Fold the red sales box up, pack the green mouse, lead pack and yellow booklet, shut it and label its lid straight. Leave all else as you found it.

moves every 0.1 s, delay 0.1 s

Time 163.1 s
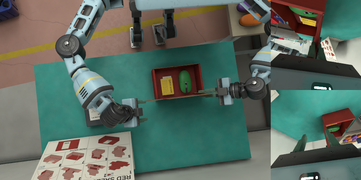C586 R512729241557582505491500600064e439699301 L573727260418557493509501400008e653706331

R518500506501498495500e502502499
R522500521501499493500e489503504
R522500528501500490500
R531500531501500487500
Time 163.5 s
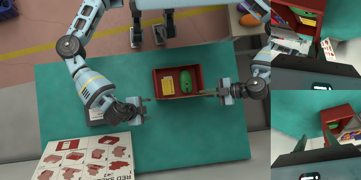C586 R520729247565575507489500599063e436701302 L573727260418557494508501400008e653706331

R538501524502500486500
R541501515502500485494
R539500504502500487500
R533500497501501491473
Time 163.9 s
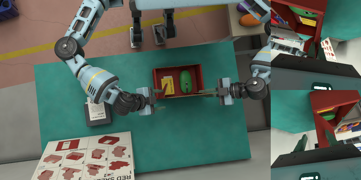C586 R536729254579561509488500599058e437707301 L573727260418557493509501400008e653706331

R520500497501501495500
R507500500500500498468
hold
R499501500
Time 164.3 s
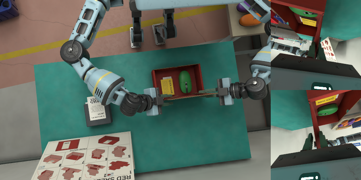C586 R541729254581558510488500599013e439709300 L573727259418557493509501400008e653706331

R499501500
R499501500500501500497
hold
R500501499500501500494
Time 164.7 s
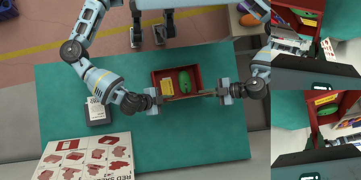C586 R541729254581557510489500599012e439709300 L573727260418557493509500400008e653706331

hold
hold
R499501498
hold
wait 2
